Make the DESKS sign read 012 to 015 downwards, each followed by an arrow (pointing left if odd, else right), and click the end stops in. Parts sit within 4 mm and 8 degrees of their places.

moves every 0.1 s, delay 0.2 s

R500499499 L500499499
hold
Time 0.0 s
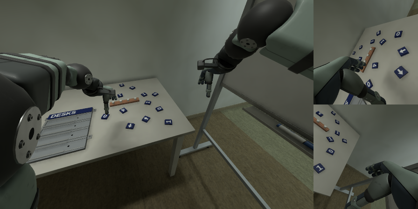C539 R552560349500600499502501600081t513490603i518589604m503590605r489590602e583521267 L453579348500600500498500400081t513510603i518411604m503411605r489410602e473515259

Li501500500r500509501
Lm501500500r500536496
Li502500500m502500500r502553473
L499500499r502543457
Lr502519463
hold
Lr500501494
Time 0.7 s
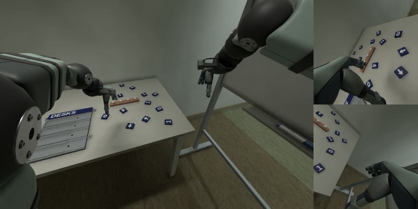C539 R552560349500600499502501600081t513490603i518589604m503590605r489590602e583521267 L453579348500600501498501400081t513510603i520411604m505411605r491466569e473515259

Lr500500496
hold
Ri501500500r500491501 Lr500499498
Rm501500500r500464495
Ri502500500m502500500r502447472
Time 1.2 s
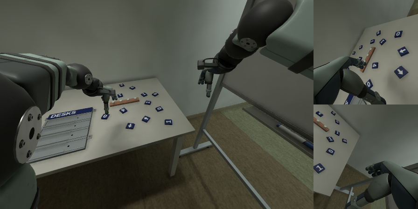C539 R552560349500600499502501600081t513490603i518589604m503590605r489590602e583521267 L452579348500600500498500400081t513511603i520411604m505411605r491467556e473515259

Rr502458456
Rr502482464
Rr501497483
Rr500499494
Rr500500495
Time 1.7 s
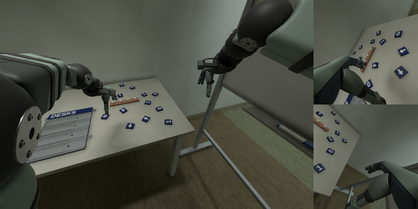C539 R552560349500600499502501600081t513490603i520589604m505590605r491534561e583521267 L452579348500600500498500400081t513511603i520411604m505411605r491466556e473515259

R499498499 L500497499
R499493499e499494501 L500493499e500494501
R499486498e500487501 L500486499e500487502
R500480498e500481501 L499480499e500481502
R500476499e498479501 L499476498e499479501
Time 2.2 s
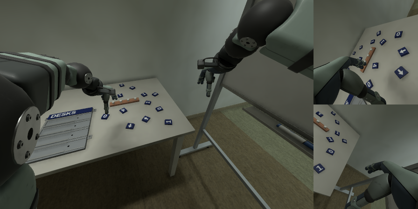C539 R551560349500600499502501600081t513489603i520589604m505590605r491534555e583520267 L453579348500600501498501400081t513511603i520411604m505411605r491466556e473514259

R500473499e496478501 L500473499e498478500
R499475499e497479501 L500476499e498479501
R499478499e499480501 L499479499e499480502
R500479499e499480501 L499480499e500480502
R500481499e500480501 L500481499e500480502
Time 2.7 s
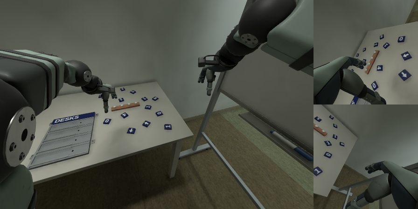C539 R551558349500600499502501600081t513489603i520589604m505590605r491534555e582519267 L453577348500600501498501400081t513511603i520411604m505411605r491466556e473513259

R499480499e500480502 L500480499e500480502
R499479499e500480502 L500479499e500479502
R500478498e499479501 L499478498e500479501
R500479498e500480501 L499479498e500480502
R500479499e500480502 L500479499e500480502
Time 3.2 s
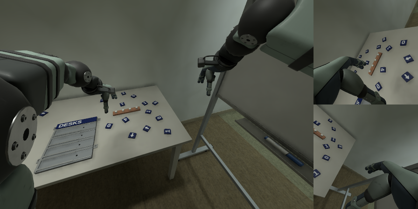C539 R551558349500600499502501600081t513489603i520589604m505590605r491534555e582519267 L453578348500600501498501400081t513511603i520411604m505411605r491466556e473514259

R499478499e499480502 L500479499e499479502
R499477499e499479501 L500478499e499479502
R499481499e501480501 L499481499e500480502
R500487498e503483502 L499487499e501482504
R500494499 L500493499
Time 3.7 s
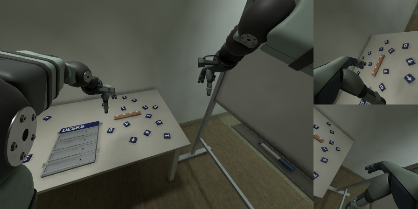C539 R551558349500600499502501600081t513489603i520589604m505590605r491534555e582519267 L453578348500600501498501400081t513511603i520411604m505411605r491466556e473514259

hold
L500499499
hold
hold
L496506501500496500500t500499500i500504501m500501500e498500504
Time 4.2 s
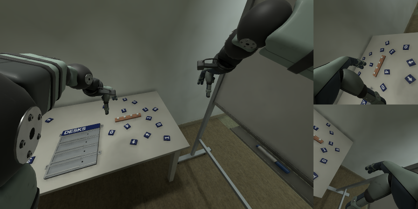C539 R551560349500600499502501600081t513489603i520589604m505590605r491534555e583521267 L453579348500600500498500400081t513511603i520411604m505411605r491466556e473515259

L493516504500490500500t500496501i500507501m500504500e497501507
L488529509500482500500t500493501i500507501m500508500e496503513
L483541513500475500500t500492501i500505500m500510500e494507521
L480548516500470500500t500494500i500504500m500505500e492511530
L479551516500468501500t500495500i500504500m500505500e489516536
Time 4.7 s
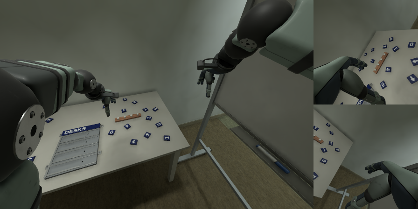C539 R551560349500600499502501600081t513489603i520589604m505590605r491534555e583521268 L449589351500600500517500401075t513505604i520419606m505416605r491466556e471516264

L479551516501468501500i500501500m500502500e488521542
L480550516501468500500t500485501i500507501m500509500r500500498e489528545
L480550516501468500500t500498500i501500500m500501500r501500500e492536547
L479552516500468501500t500488500i500505500m500505500r500500499e496545546
L479551516500469501500t500505499i500498499m500498500r500500501
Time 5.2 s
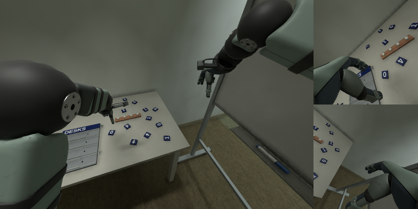C539 R551560349500600499502501600081t513489603i520589604m505590605r491534555e583521267 L438616360501600500568500427055t513493605i520425606m505426605r491466555e465529285

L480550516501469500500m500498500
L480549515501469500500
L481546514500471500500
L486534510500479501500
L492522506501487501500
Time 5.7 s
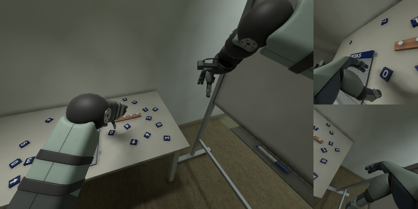C539 R551560349500600499502501600081t513489603i520589604m505590605r491534555e583521267 L427643369500600500597500476060t513497604i520424605m505424605r492466556e462559305

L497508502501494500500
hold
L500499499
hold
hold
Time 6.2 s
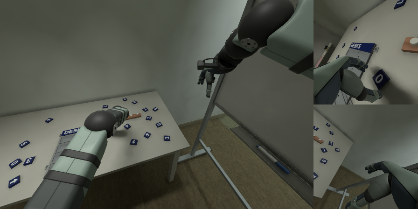C539 R551560349500600499502501600081t513489603i520589604m505590605r491534555e583521267 L424651371500600500600500494061t513497604i520423605m505424605r492466556e462568307

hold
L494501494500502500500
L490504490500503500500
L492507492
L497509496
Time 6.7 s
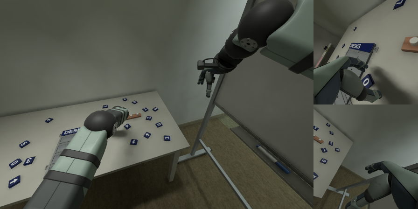C539 R551560349500600499502501600081t513489603i520589604m505590605r491534555e583521267 L422652370500600500600500492061t513497604i520423605m505424605r492466556e460567307

L500511499
L500512499
L499510499
L499507498
L500504499
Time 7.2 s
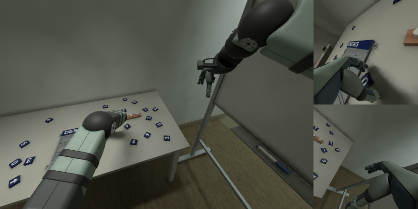C539 R551560349500600499502501600081t513489603i520589604m505590605r491534555e583521267 L421658369500600500600500491061t513497604i520423605m505424605r492466556e459571308

R500499498 L500503499
hold
hold
hold
hold
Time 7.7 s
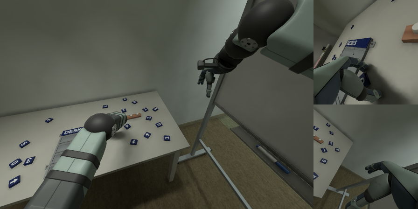C539 R551560349500600499502501600081t513489603i520589604m505590605r491534555e583521267 L421660369500600500600500491061t513497604i520423605m505424605r492466556e459572308

hold
L500499497
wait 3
L500500499
L500501499
hold
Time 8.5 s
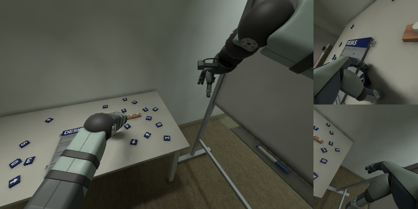C539 R551560349500600499502501600081t513489603i520589604m505590605r491534555e583521267 L421660369500600500600500491061t513497604i520423605m505424605r492466556e459572308

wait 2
L499501498
L499502499
L500502498
L500502498
hold
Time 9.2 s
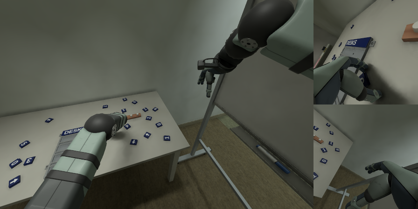C539 R551560349500600499502501600081t513489603i520589604m505590605r491534555e583521267 L421661369499600500600501491061t513497604i520423605m505424605r492466556e459573308

hold
L498499498t500495500i500504500m500504500
L497496498t500493500i500506500m500505500
Li500506500m500505500
L499498498t500495500i500506500m500505500
L500500498t500495500i500505500m500505500
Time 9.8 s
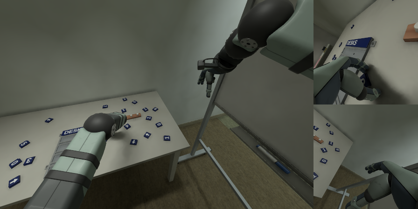C539 R552560349500600499502501600081t513489603i520589604m505590605r491534555e583521267 L420660369500600500600500491050t513491604i520429605m505429605r492466556e459571308

L500501499i500505500m500505500
Lt500496500i500505500m500505500
Lt500496500i500505500m500505500
Lt500496500i500505500m500505500
Lt500497500i500505500m500505500
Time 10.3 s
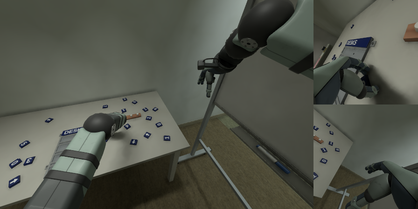C539 R551560349500600499502501600081t513489603i520589604m505590605r491534555e583521267 L420661369500600500600500491037t513485604i520437605m505436605r492466556e459572308

L500498498t500497500i500504500m500504500
L500497498t500497500i500504500m500504500
L500493499t500496500i500504500m500504500
L499489498t500496500i500504500m500504500
L495484491500497500500t500496500i500504500m500504500
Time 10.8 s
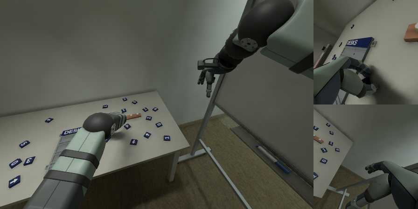C539 R551560349500600499502501600081t513489603i520589604m505590605r491534555e583521267 L420660368500600500600500491025t513481604i520444605m505443605r492466556e459571308

L490481482500493500500t500496500i500504500m500504500
L482478468500488500500t500496500i500505500m500504500
L475478456500483500500t500496500i500505500m500505500
L471486450500481500500t499496500i500505500m500505500
L472495450500481500500t499496500i500505500m500505500
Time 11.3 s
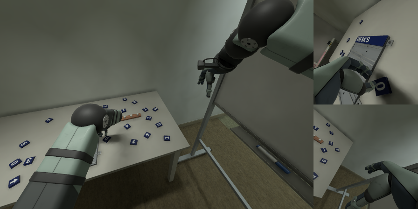C539 R551560349500600499502501600081t513489603i520589604m505590605r491534555e583521267 L413650356500600500600500508013t513475604i520450605m505449605r492466556e455557305

L478502462500485500500t500496500i500505500m500505500
L486505476499490500500t500496500i500505500m500505500
L494504488t500496500m500504500
L498501495500499501500t500496500
Lt500496500
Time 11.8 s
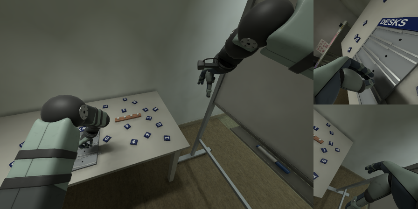C539 R552560349500600499502501600081t513489603i520589604m505590605r491534555e583521267 L404650339500600500595500530000t513469604i520457606m505457605r492466556e446551303

L501499499500500500500t500495500
L501499500t500498500
L504497505500505500500t500505501i501494501m500494501
L510496510500512500500t500516500i502484501m500487500
L519496519500522500500t500523500i500477500m500479500
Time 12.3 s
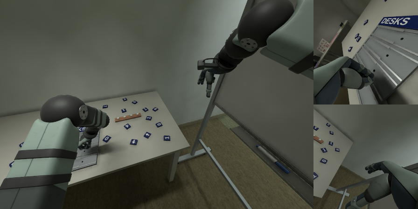C539 R552560349500600499502501600081t513489603i520589604m505590605r491534555e583521267 L404650340500600500596500528000t513467605i520457606m505456606r492466556e447551302

L526497528500531500500t500519499i499480499m500482499e522498499
L529501531500535500500i498487499m500486500e521501500
L528505530500535500500e516504501
L521507523500527499500m500496500
L513506515500517499500t500501500
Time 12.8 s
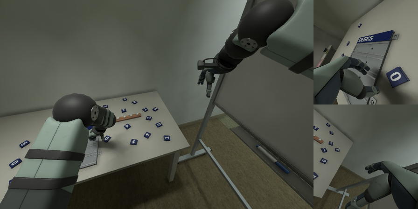C539 R551560349500600499502501600081t513489603i520589604m505590605r491534555e583521267 L417650354499600500597500474045t513489605i520431606m505432606r492466556e456550302

L506503507501508500500
hold
hold
hold
L499507502500500499500
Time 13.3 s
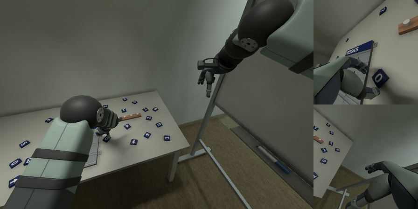C539 R551560349500600499502501600081t513489603i520589604m505590605r491534555e583521267 L421652359500600500591500459047t512491604i520431606m505431605r492466556e457551302

L498514505
L498517504500501500500
L499516502
L500512500
L500508499
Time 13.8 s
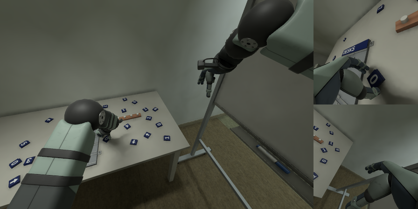C539 R552560349500600499502501600081t513489603i520589604m505590605r491534555e583521267 L420658360500600500591500459047t512491604i520431606m505431605r492466556e456557305

hold
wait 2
Lt500496500i500503500m500504500
L500500499t500495500i500505500m500505500
Lt500495500m500505500
Lt500496500i500505500m500505500
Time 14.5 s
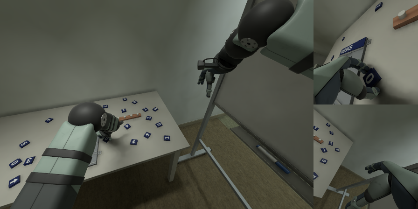C539 R552560349500600499502501600081t513489603i520589604m505590605r491534555e583521267 L420661361500600500591500459044t513489605i520432606m505433605r492466556e456559306

Lt500496500i500506500m500505500
Lt500496500i500506500m500505500
Lt500501500i500506500m500500499
Lt500495499i500503499m500502499r500500499
Lt501489498i500504499m500504499r500500498
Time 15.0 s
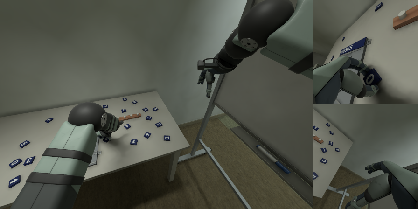C539 R551560349500600499502501600081t513489603i520589604m505590605r491534555e583521267 L420661361500600500591500459034t513485605i520438606m505439606r492466556e456559306

Lt501483496i499506498m500507498r500500497
Lt501485497
Lt501485497i499508498m500508498r500500498
L500500499r500500498
Lr500500498
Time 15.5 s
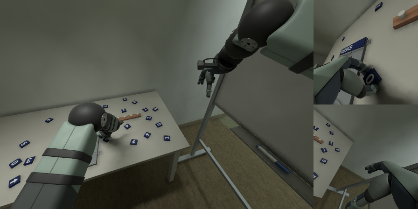C539 R551560349500600499502501600081t513489603i520589604m505590605r491534555e583521267 L420661361500600500591500459032t513484604i520439605m506439605r492466552e456559306

hold
L500499499r500500498
L500496499
L500491499
L498486496500497500500r500499498
L494482491500492500500
L486479482500483500500
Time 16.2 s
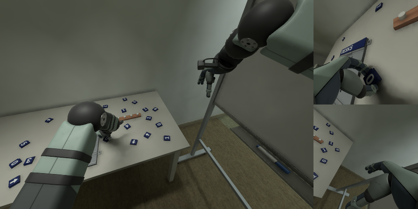C539 R551560349500600499502501600081t513489603i520589604m505590605r491534555e583521267 L420659360500600500591500459032t513484604i520439605m506439605r492466549e456556305

L478477472500472500500
L473482466500466500500t502485497r500499499
L472492464500464500500
L476500468500469500500
L483504477500477500500
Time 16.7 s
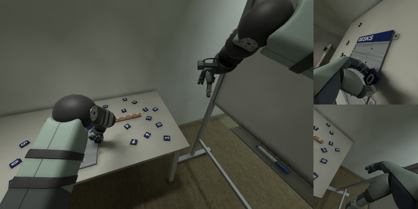C539 R551560349500600499502501600081t513489603i520589604m505590605r491534555e583521267 L410649348500600500600500502032t513484604i520439605m506439605r492465547e450550302

L491503487499487501500
L496501494
L500499498500499500500
hold
hold
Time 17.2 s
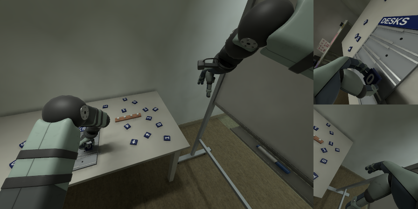C539 R552560349500600499502501600081t513489603i520589604m505590605r491534555e583521267 L404650339500600500595500531032t513484604i520439605m506439605r492464547e447551303

hold
hold
L500500500
hold
hold
hold
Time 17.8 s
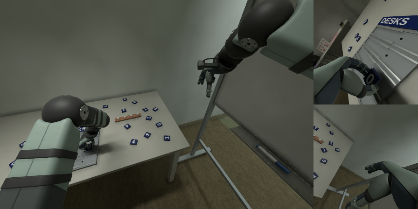C539 R552560349500600499502501600081t513489603i520589604m505590605r491534555e583521267 L404651340500600500595500531032t513484604i520439605m506439605r492464547e447552303

L499505502502501501500
L498511504504501501500
L499514503504501501500
L500513502504501501500t500485497i500507499
L500511500
L500507499
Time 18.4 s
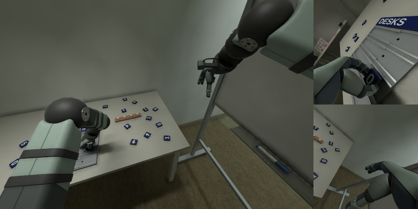C539 R552560349500600499502501600081t513489603i520589604m505590605r491534555e583521267 L404655341499600504596500529032t513484604i520439605m506439605r492464547e446555304

L500504497
L500502495
L500502494499500500500
L500502495498500499500t501489498i499505499m499506498
L499501496496500499500t500496500i500502500m500502500
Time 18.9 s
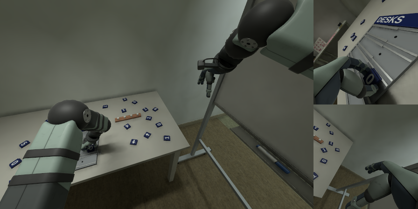C539 R551560349500600499502501600081t513489603i520589604m505590605r491534555e583521267 L403658341498600506596500529032t513484604i521439605m506439605r492464547e445556305

L498501498496500499500t500501500i500499500m500499500
L496500499497500499500
L495499498498500499500i500499500m500499500
L490499497t500500499i500498500m500498500
L485498497t500502500i500496500m500496500
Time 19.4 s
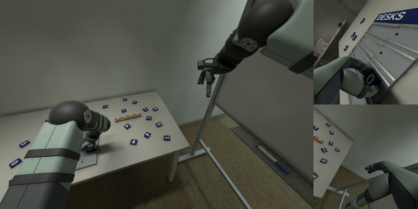C539 R551560349500600499502501600081t513489603i520589604m505590605r491534555e583521267 L402658340500600501596500529036t513486604i521438605m506438605r492464547e445557305

L482498495t500506500i500492500m500493500r500501502
L481498494t500505500i500494500r500502505
L480499493t500503500r500502506
L480499493r500501505
L485499494i499500500r500500504
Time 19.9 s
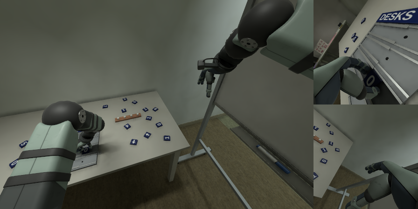C539 R552560349500600499502501600081t513489603i520589604m505590605r491534555e583521267 L394658338500600500596500529047t513491604i521431605m506431605r492466550e440557304

L489498496
L495494497t500499500
L500489499
L509484500500503500500
L519482502500508500500
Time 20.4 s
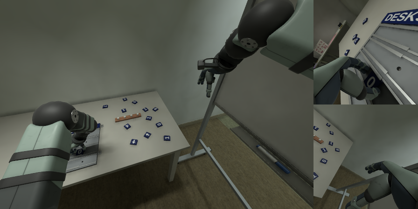C539 R552560349500600499502501600081t513489603i520589604m505590605r491534555e583521267 L388656336500600500596500529048t513491604i520431605m506431605r492466555e437555303

L535484505500514500500
L548488507500520500500e532482495
L556491508500523500500
L559493509500524500500
L559495509500524500500
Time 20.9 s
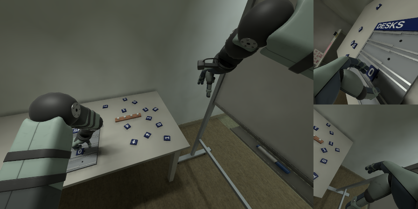C539 R552560349500600499502501600081t513489603i520589604m505590605r491534555e583521267 L404649339500600500600500505048t513491604i520431605m506431605r492466555e450545300

L559496509500525500500
L558496509500524500500
L558497509500524500500
L559498509500525499500e518498494
L558499509500524499500e506500498
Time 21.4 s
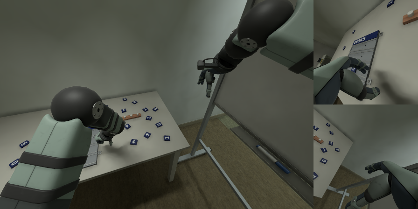C539 R551560349500600499502501600081t513489603i520589604m505590605r491534555e583521267 L436647345500600500592500461048t513491604i520431605m506431605r492466555e467541295

L558500509500524499500e502504502
L558501509500525500500e506506502
L558501510500525500500e507508503
L558501510500524499500e506511505
L559502509500524499500e505513507
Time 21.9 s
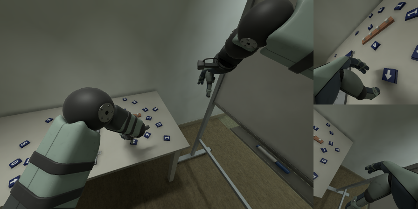C539 R551560349500600499502501600081t513489603i520589604m505590605r491534555e583521267 L468647350500600500565500424048t513491604i520431605m506431605r492466555e471542295

L558504508500525500500e501518511
L558505509500525499500e501522512
L557505509500524499500e504524510
L557505509501524499500e508526509
L552506508501522499500e509525507
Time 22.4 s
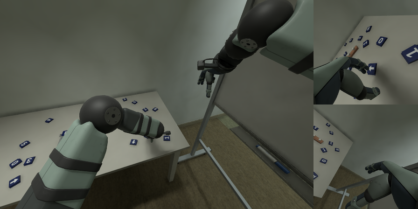C539 R551560349500600499502501600081t513489603i520589604m505590605r491534555e583521267 L499649356500600499525499403048t513491604i520431605m506431605r492466555e473552299

L539506506500517499500e507522506
L524504503500511500500e503518505
L510502501e500512504
L502500499e500504501
L499499499
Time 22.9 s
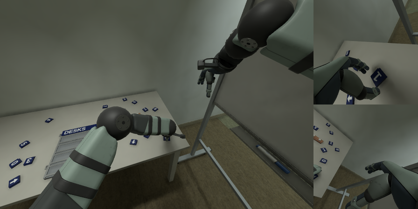C539 R551560349500600499502501600081t513489603i520589604m505590605r491534555e583521267 L520652360500600500495500400048t513491604i520431605m506431605r492466555e476561302

hold
L499500500
L498507504
L497514508
L497517507e499520505
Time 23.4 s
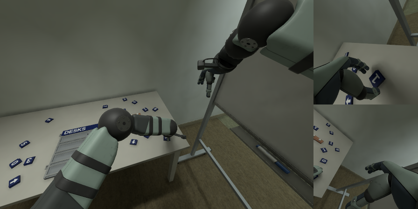C539 R551560349500600499502501600081t513489603i520589604m505590605r491534555e583521267 L521652361500600500495500400048t513491604i520431605m506431605r492466555e476562302

L498515503500499499500t500498500i500502500m499502500e496520506
L498512501t500495500i500505500m499505500e497516504
L498508500t500495500m500505500
Lt500495500i500505500m500505500
Lt500496500i500505500m500505500
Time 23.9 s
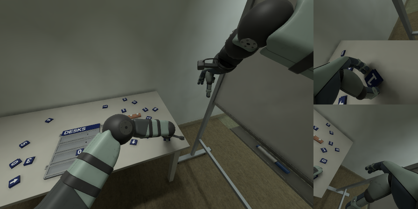C539 R551560349500600499502501600081t513489603i520589604m505590605r491534555e583521267 L520660363500600500496500400042t513488604i520434605m505434605r492466555e475570304

Lt500496500i500505500m500505500
Lt500501500i500502500m500502500
Lt500495499
L499498498t501489498i500504499m500503499r500500498
L499493498t501485497i500506498m500505498
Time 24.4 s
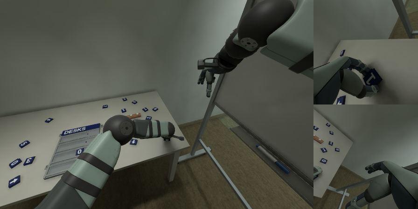C539 R551560349500600499502501600081t513489603i520589604m505590605r491534555e583521267 L520661363500600500496500400035t513486604i520438606m505438605r492466555e475570304

L499488499500501500500m500506498r500500497
L500484496500505500500t501486498i499508499m500507498
L500481491500511500500r500500498
L500478485500521500500r500500498
L501477479500530500500t501486497r500500498
